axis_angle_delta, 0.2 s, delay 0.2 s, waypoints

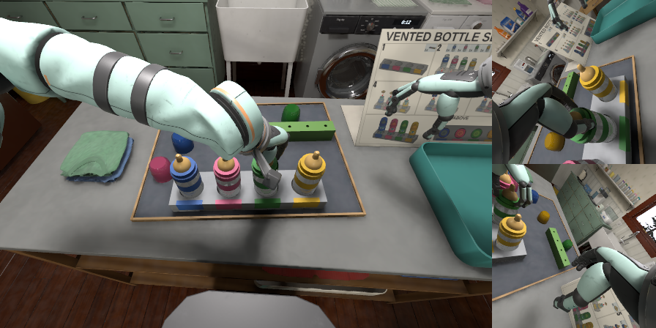R 469 -283 213, 0 0 -100, 82 57 0, 63, tips 12 2 104, 18 77 105, 3 77 105. L 414 -29 143, 3 0 -100, -79 62 -2, 33, tips 24 -15 104, 13 -59 104, 3 -62 104. Base. Head 3 45. Camera 153 3 492, 59 4 -81, 6 -100 -1

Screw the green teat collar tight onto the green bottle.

right position: 0.0 0.1 0.0; gripper: 6.3; thumb: -0.1 0.0 0.0; index: 0.0 0.0 0.0; middle: 0.0 0.1 0.0
left position: -0.2 -0.5 -1.7; rotation: 0.11 -0.07 0.99 2.5; gripper: 0.0; thumb: -0.6 -3.9 -1.6; index: 0.3 2.5 -0.9; middle: 0.1 1.4 -0.5
base: 0.0 0.0 0.0
